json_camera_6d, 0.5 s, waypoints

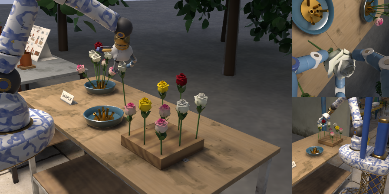R -110 -139 1349, -10 47 88, 42 -78 46, 46, tips 0 -31 146, 27 15 146, -28 15 146. Base. Camera 611, 2 -94 -35
{"arm": {"position": [-0.110, -0.139, 1.349], "rotation": [-0.901, -0.416, 0.121, 0.422, -0.779, 0.464], "gripper": 0.046, "thumb": [0.000, -0.031, 0.146], "index": [0.027, 0.015, 0.146], "middle": [-0.028, 0.015, 0.146]}, "base": [0.000, 0.000, 0.000]}

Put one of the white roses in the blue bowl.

{"arm": {"position": [-0.275, -0.161, 1.446], "rotation": [-0.937, -0.301, 0.175, 0.348, -0.802, 0.486], "gripper": 0.032, "thumb": [0.000, -0.029, 0.145], "index": [0.021, 0.015, 0.144], "middle": [-0.021, 0.012, 0.144]}, "base": [0.000, 0.000, 0.000]}
